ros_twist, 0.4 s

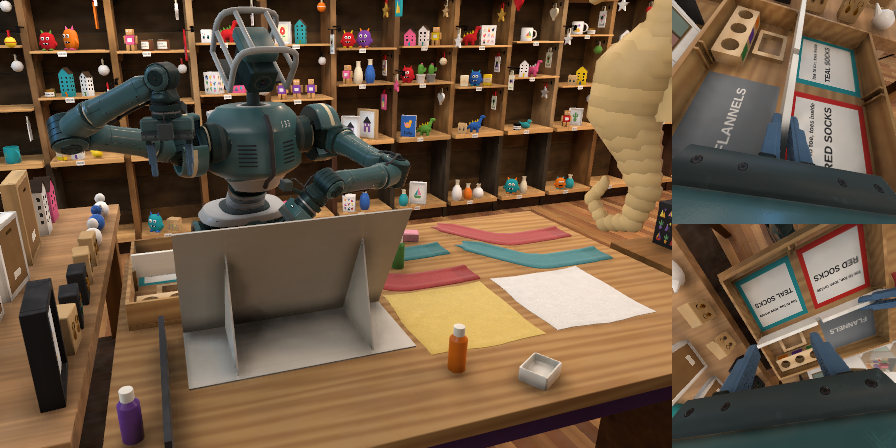R 333 -322 270, 0 0 -100, 38 93 0, 68. L 431 -136 85, -15 -74 -66, -98 20 0, 9. Base. Camera 1576 -587 560, -82 46 -33, 49 87 -1

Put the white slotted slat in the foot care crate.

right_twist: {linear: {x: 0.000, y: 0.000, z: 0.000}, angular: {x: 0.00, y: 0.00, z: 0.00}}
right_gripper: {position: 0.068}
left_twist: {linear: {x: 0.000, y: 0.000, z: -0.025}, angular: {x: 0.00, y: 0.00, z: 0.00}}
left_gripper: {position: 0.005}
cmd_vel: {linear: {x: 0.000, y: 0.000}, angular: {z: 0.000}}
